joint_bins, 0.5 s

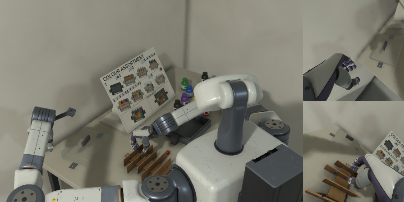R joints 85 25 -97 116 38 -73 81, 515 22 858, 12 4 -99, 94 32 13, 23, tips 15 28 125, 24 66 125, 6 66 125, -10 40 66, -21 39 59. L joints 88 65 -77 96 71 -70 32, 615 366 974, 0 0 -100, -100 0 0, 30, tips 15 -24 124, 21 -69 126, 4 -69 125, -12 -70 122, -28 -72 109. Torso joints 604. Base. Camera -460 574 1833, 71 -45 -55, -54 -84 -2

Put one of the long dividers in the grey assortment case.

125 128 125 127 122 132 127 35 128 133 128 129 124 128 128 125 128 128 128 128 128 128 128 128 128 128 127 128 128 127 81 128 128 128 128 128 128 128 128 128 128 128 128 128 128 128 128 128 128 128
